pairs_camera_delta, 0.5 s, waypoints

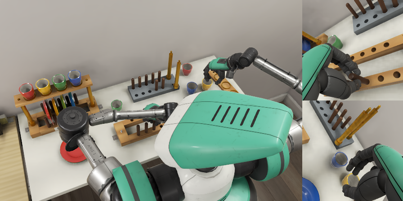R 274 -91 1280, -2 60 80, -80 -49 35, 26, tips 15 26 124, 24 67 125, 6 67 125, -10 40 66, -22 39 59. L 15 89 1207, -2 61 79, 62 63 -47, 6, tips 15 -36 124, 24 -56 125, 6 -57 125, -10 -42 56, -22 -41 51. Base. Camera 1946, 2 -60 -80

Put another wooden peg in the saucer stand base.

R: position x=+0 y=+1 z=+0 grip=-1 thumb thumb_x=+0 thumb_y=+0 thumb_z=+0 index index_x=+0 index_y=+0 index_z=+0 middle middle_x=+0 middle_y=+0 middle_z=+0 ring ring_x=+0 ring_y=+0 ring_z=-1 little little_x=+0 little_y=+0 little_z=+0 | L: position x=+0 y=-5 z=-6 rotation rx=+0.2 ry=+0.1 rz=+0.0 grip=+3 thumb thumb_x=+0 thumb_y=+1 thumb_z=+0 index index_x=+0 index_y=-2 index_z=+0 middle middle_x=+0 middle_y=-2 middle_z=+0 ring ring_x=+1 ring_y=+0 ring_z=+0 little little_x=+0 little_y=+0 little_z=+0 | base forward=+0 left=+0 turn_left=+0.0
